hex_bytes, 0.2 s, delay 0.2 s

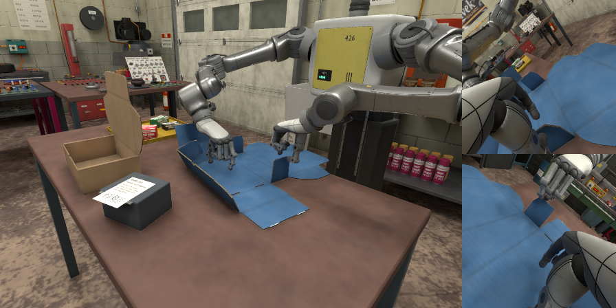R -29 355 789, 2 100 -1, 75 -2 -67, 45, tips 12 8 133, 16 92 133, 6 47 80, -11 44 71. L 162 306 724, -15 98 11, 54 17 -82, 13, tips 16 -30 122, 18 -72 123, 7 -47 80, -11 -44 72. Base. Camera 383, 0 38 93, 100 -1 0

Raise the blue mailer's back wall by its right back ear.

8017FC8278008008008F57FF80C7FE800800800800800800800800800806813853800800800FFF80E7747D28158817C98078027DC8007F97DD800800800
